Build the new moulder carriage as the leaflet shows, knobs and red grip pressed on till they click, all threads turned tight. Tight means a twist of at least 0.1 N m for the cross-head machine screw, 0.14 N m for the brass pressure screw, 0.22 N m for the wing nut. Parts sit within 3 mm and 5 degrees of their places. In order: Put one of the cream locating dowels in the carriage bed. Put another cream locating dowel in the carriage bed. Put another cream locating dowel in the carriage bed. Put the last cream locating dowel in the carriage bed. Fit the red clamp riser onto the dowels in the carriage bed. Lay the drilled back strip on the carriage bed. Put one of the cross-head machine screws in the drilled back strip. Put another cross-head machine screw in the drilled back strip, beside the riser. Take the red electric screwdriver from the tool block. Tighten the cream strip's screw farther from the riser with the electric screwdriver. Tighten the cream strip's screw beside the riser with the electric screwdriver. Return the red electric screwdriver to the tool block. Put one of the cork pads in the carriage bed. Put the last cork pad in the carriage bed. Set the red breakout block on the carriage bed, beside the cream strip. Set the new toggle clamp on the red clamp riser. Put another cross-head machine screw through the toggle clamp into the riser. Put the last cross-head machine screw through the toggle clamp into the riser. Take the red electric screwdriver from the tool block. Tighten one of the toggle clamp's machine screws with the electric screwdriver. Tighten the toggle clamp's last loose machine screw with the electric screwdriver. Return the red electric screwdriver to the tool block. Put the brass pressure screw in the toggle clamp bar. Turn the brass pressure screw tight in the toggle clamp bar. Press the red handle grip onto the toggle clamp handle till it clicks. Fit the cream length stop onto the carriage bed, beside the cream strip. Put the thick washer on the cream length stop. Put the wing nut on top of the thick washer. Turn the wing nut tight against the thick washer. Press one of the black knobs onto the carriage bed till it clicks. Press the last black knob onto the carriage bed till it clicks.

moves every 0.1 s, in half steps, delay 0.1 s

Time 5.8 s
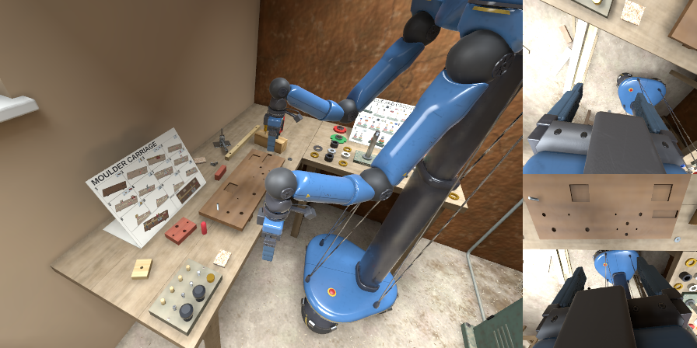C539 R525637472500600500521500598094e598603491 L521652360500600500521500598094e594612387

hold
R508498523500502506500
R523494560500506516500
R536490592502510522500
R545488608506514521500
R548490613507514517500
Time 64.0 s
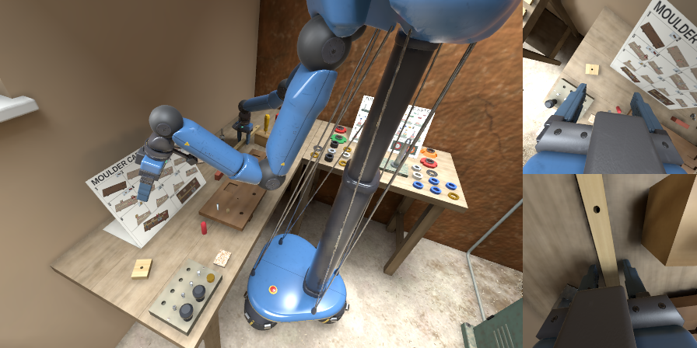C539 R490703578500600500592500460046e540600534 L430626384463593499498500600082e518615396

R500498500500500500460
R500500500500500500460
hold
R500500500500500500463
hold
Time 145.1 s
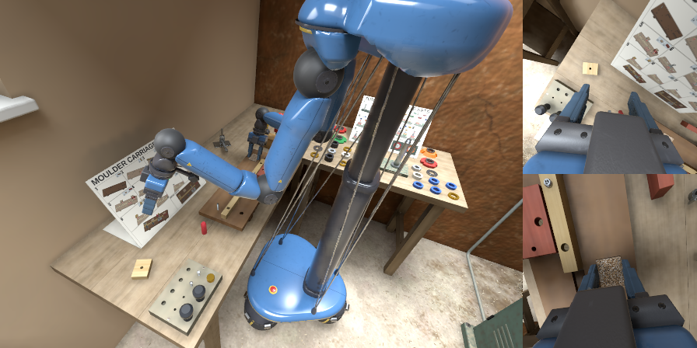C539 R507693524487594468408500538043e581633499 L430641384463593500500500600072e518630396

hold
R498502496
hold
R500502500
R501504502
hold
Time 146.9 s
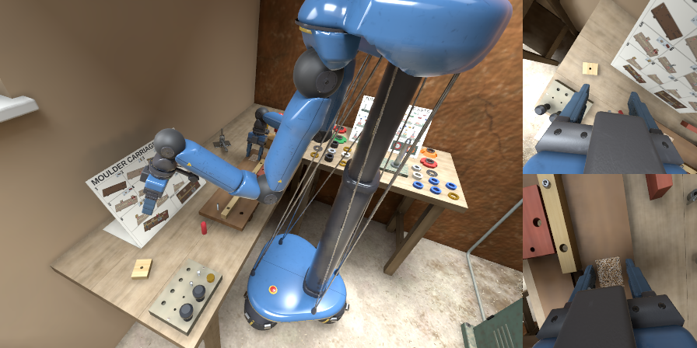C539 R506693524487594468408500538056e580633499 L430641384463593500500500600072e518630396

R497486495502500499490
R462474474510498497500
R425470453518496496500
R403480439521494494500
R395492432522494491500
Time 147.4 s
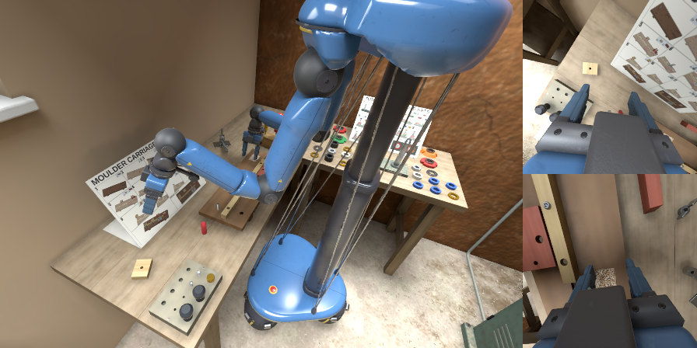C539 R498688519490596475407499537056e577633500 L430641384463593499500500600072e518630396

R392498431522494491500
R395500434523494493500
R411500442521494494500
R429498453515496495500
R461496475508498498500
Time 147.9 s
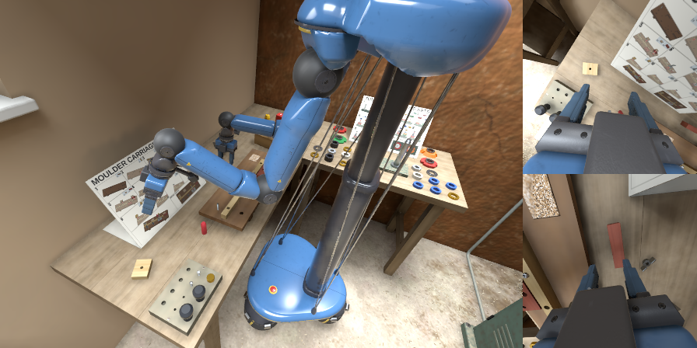C539 R470688500499600497405500531046e551628499 L430641384463593499500501600072e518630396

hold
hold
hold
hold
hold
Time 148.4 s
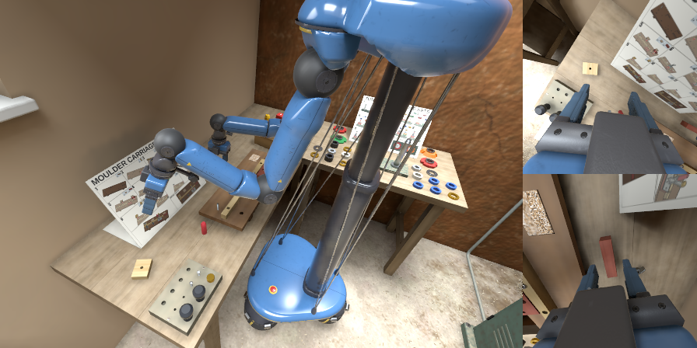C539 R465687497500600500405500530046e545625498 L430641384463593499500500600072e518630396

R499502498
R497502499
hold
hold
hold
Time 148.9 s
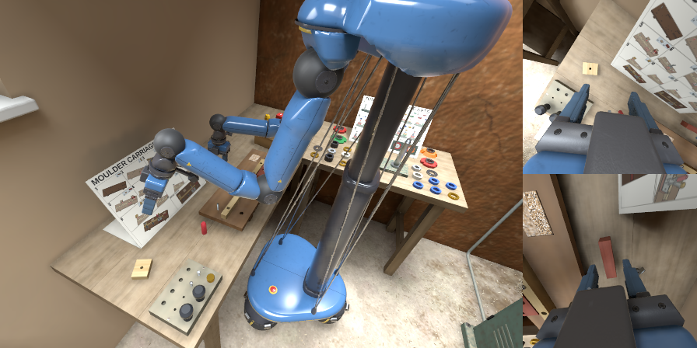C539 R464687497500600500405500530046e545625498 L430641384463593500500500600072e518630396

R504524500499502498500
R505548502
R505556502
R503550501
R500530500
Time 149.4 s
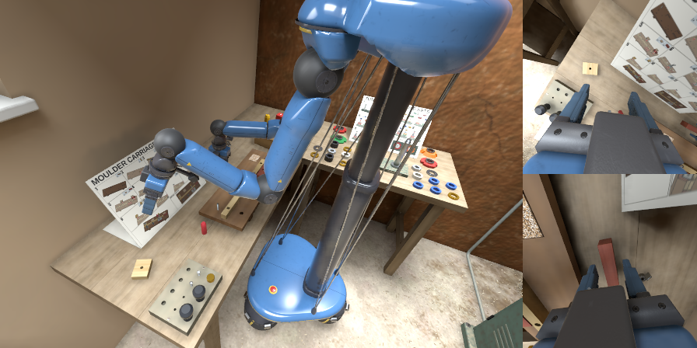C539 R465696497501600500405501531046e544625498 L430641384463593499500500600072e518630396

hold
hold
R502498499500500500460
R502498499500500500460
R500500500500500500460
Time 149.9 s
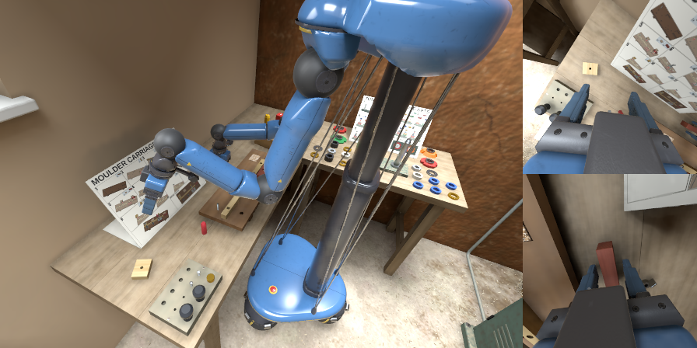C539 R465700497501600500405501531046e543625498 L430641384463593499500500600072e518630396

hold
R500500500500500500460
R500498500500500500471
hold
hold
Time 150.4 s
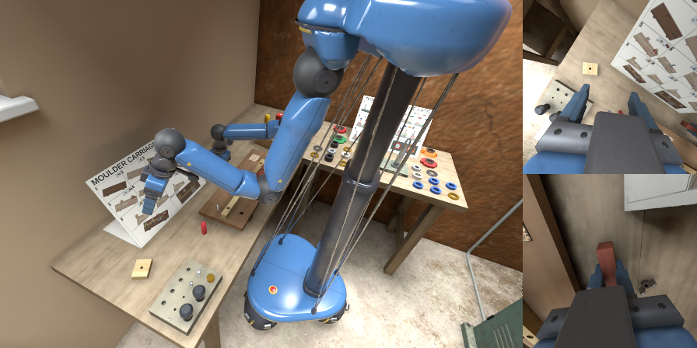C539 R465700497501600500405501531023e543625498 L430641384463593499500500600072e518630396

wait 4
R518472509
R539444521500502500500
R569438535500504500500
R596440548500504500500
R610448555500504500500
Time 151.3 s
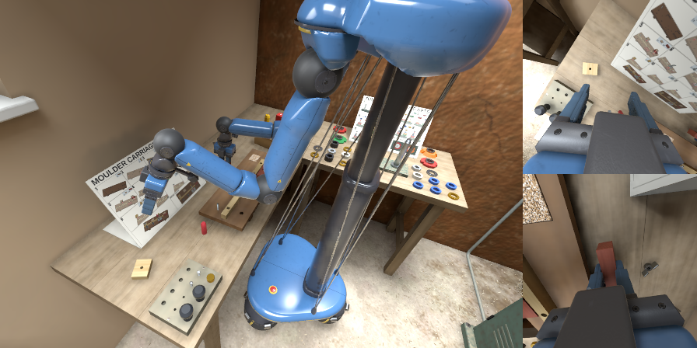C539 R473690502500600500405500532023e554629499 L430641384463593500500500600072e518630396

R613456556501504497500
R613466556501504497500
R614478557501504497500
R616490558501504497500
R614498557502504499500
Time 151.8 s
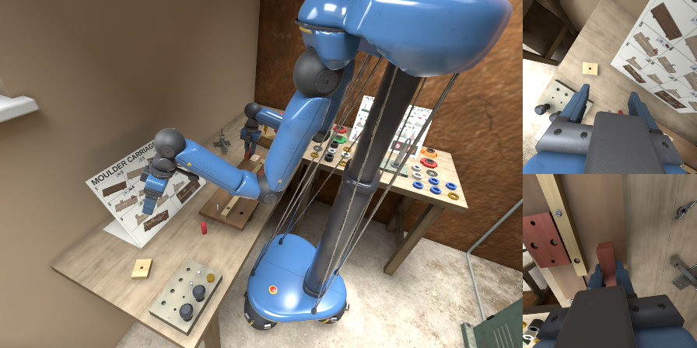C539 R504679517500600500407500536023e581633498 L430641384463593500500500600072e518630396

R589514545502504499500
R559526529
R530520516
hold
hold
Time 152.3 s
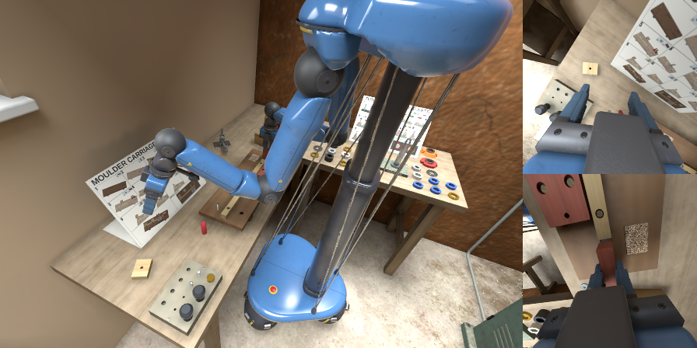C539 R525682528500600500407500538023e595631491 L430641384463593500500500600072e518630396

hold
R502512499
R502524499
R503528501
R501526502
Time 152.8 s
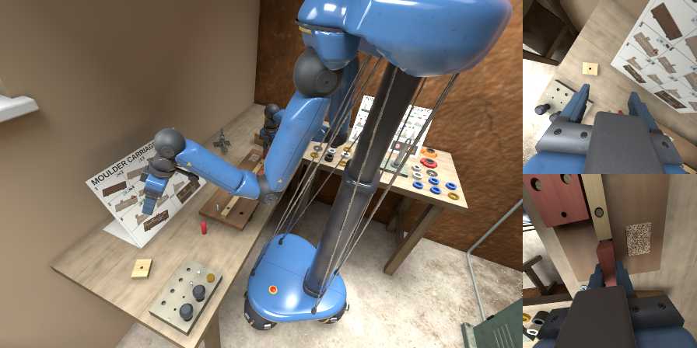C539 R525685528500600500407500538023e595631491 L430641384463593499500500600072e518630396

R500522500
R500516500
R500508500
hold
hold
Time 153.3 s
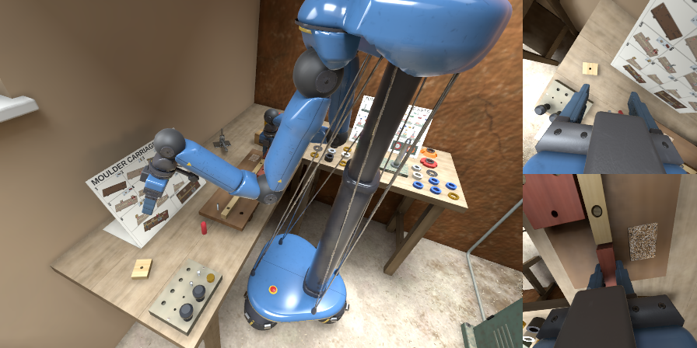C539 R525690528500600500407500538023e596631491 L430641384463593499500500600072e518630396

hold
R500508500
R500514500
R500510500
hold
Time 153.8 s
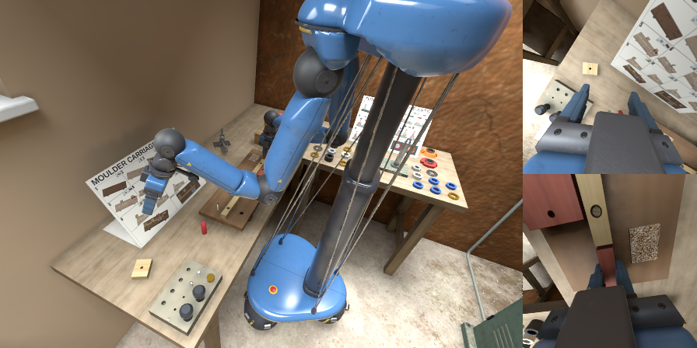C539 R525692528500600500407500538023e596631491 L430641384463593499500500600072e518630396

R500502500500502500500
hold
R500502500500500500500
hold
R500502500500500500513
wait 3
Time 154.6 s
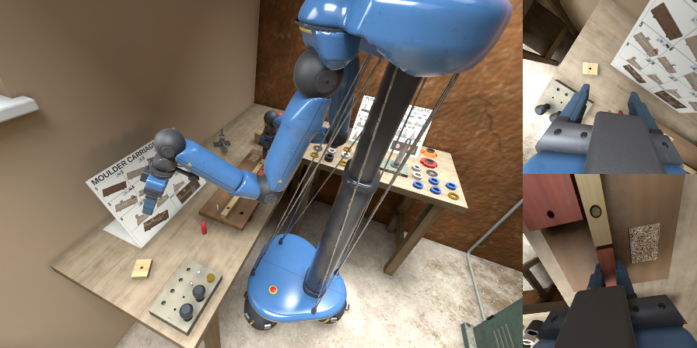C539 R525692528500600500408500538023e595631491 L430641384463593500500500600072e518630396

hold
hold
hold
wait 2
R500474500
R493452504500498500514
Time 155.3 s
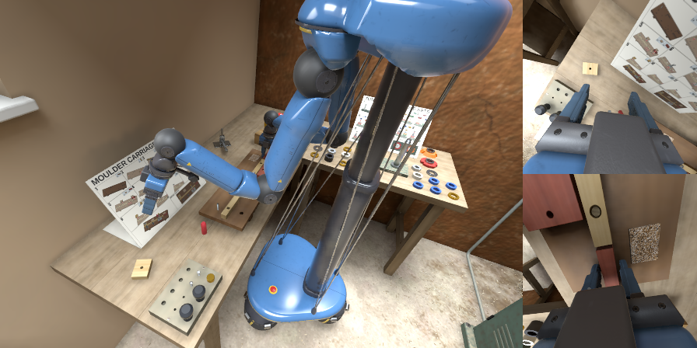C539 R525692528500600500408500538036e596631491 L430641384463593499500500600072e518630396

R455452527500486500500
R416462551500472500500
R396466565500466500500
R393466567500466500500
R394466564500466500500
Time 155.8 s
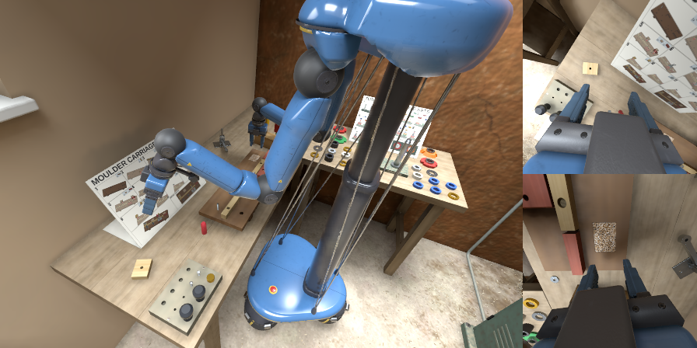C539 R506680539500600500402500518050e579633499 L430641384463593499500500600072e518630396

R394464564500464500500
R395462563500466500500
R395464563501466502500
R394474564501466502500
R395484563501466502500
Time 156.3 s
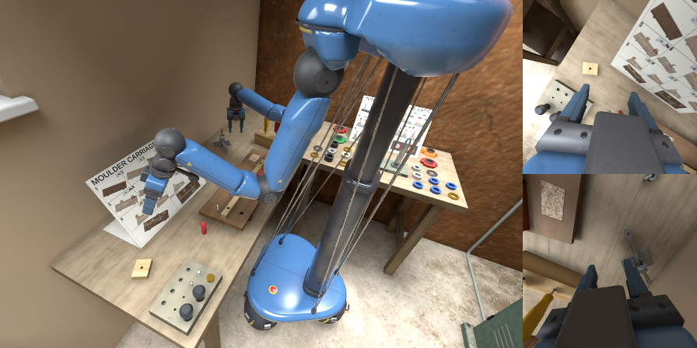C539 R476671557501600499401500484050e548625517 L430641384463593499500500600072e518630396

R410500556501470502500
R430512544501478502500
R462510523501488502500
hold
hold
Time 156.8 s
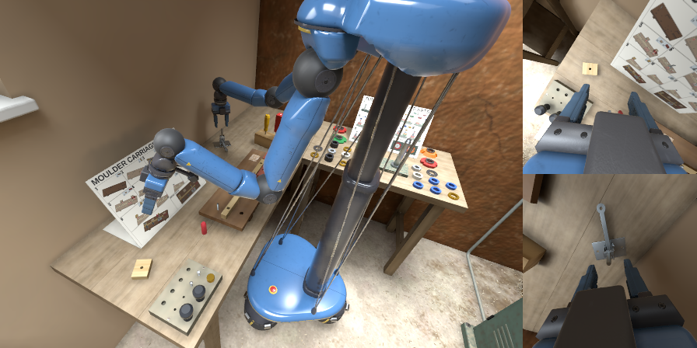C539 R458672568501600499407501464050e527608529 L430641384463593499500500600072e518630396

hold
hold
hold
R500522500
R502544499
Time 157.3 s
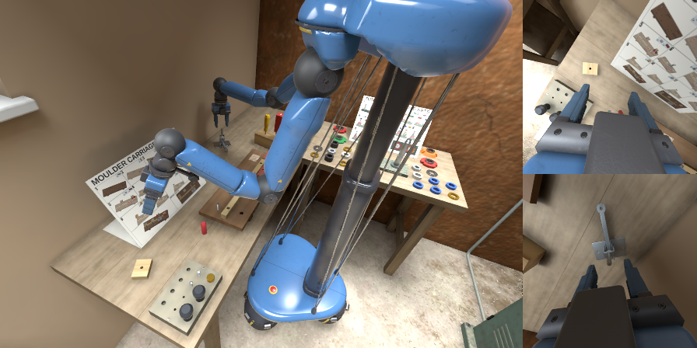C539 R458672568500600500407500464050e527609529 L430641384463593499500500600072e518630396

R504550498
R502546499
R502546499
R502546499
R500546500
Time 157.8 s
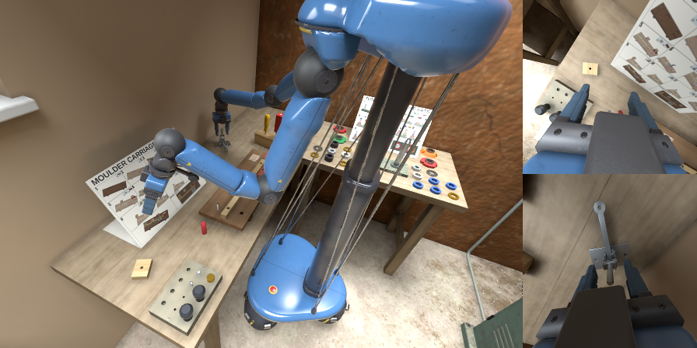C539 R459686568500600499407500464050e526607530 L430641384463593499500500600072e518630396

R498540501
R500524500
hold
hold
R502498499500500500460
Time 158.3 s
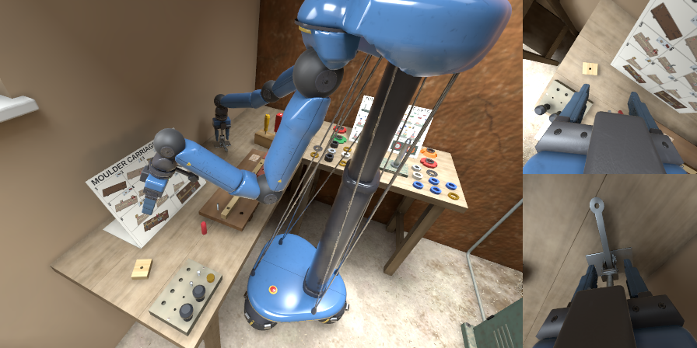C539 R458693568500600500407500464050e522603532 L430641384463593499500500600072e518630396

R502500499500500500460
R500500500500500500460
hold
R500498500500500500464
hold
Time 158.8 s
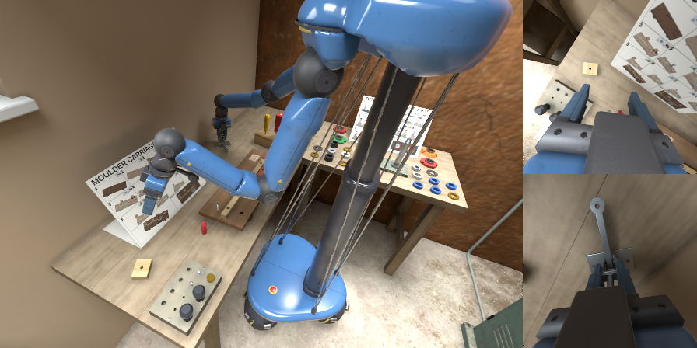C539 R459693568500600500407500464026e522603532 L430641384463593499500500600072e518630396

hold
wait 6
R502498499
hold
hold
R500474491502512499500
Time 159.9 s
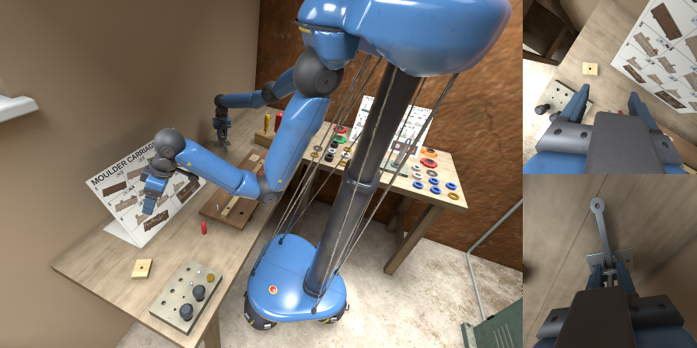C539 R459693568500600500407500464026e523603532 L430641384463593499500500600072e518630396

R501450479502526499500
R503448461501550502500
R507456443501574502500
R507460434500584500500
R505462435498586501500
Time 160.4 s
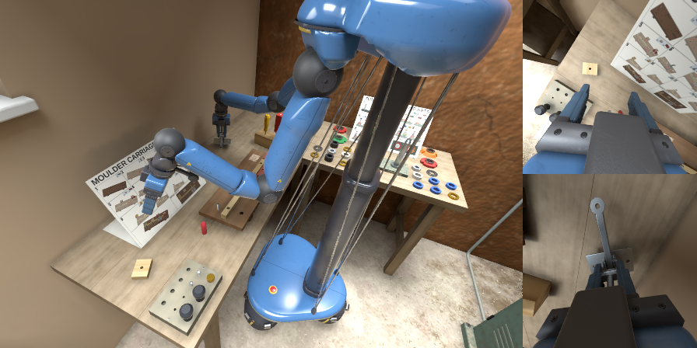C539 R459683560500600501400500502026e530613524 L430641384463593499500500600072e518630396

R504464436498586501500
R504464436499584498500
R505462435499584498500
R506462437498582501500
R505468446500572500500
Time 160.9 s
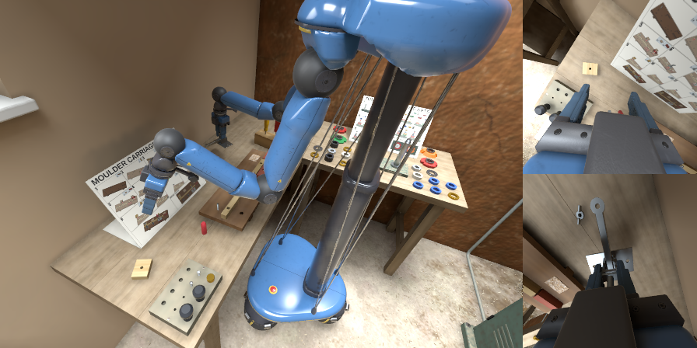C539 R461674542500600500433500575026e536619514 L430641384463593499500500600072e518630396

R504476458500556500500
R500484478500530500500
hold
R500498500498502501500
hold
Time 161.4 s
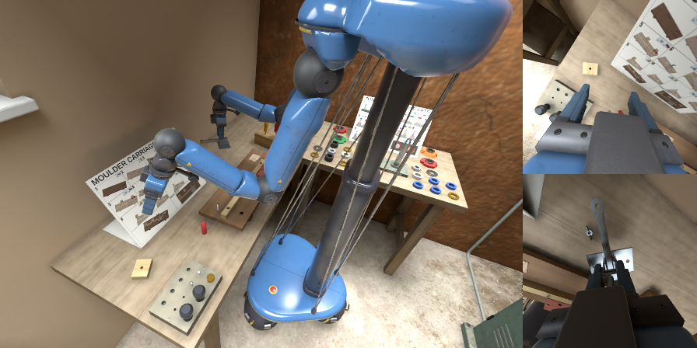C539 R462668532500600500470500595026e538621511 L430641384463593499500500600072e518630396

hold
hold
B494500500
R500496500 B482500500
B469500500
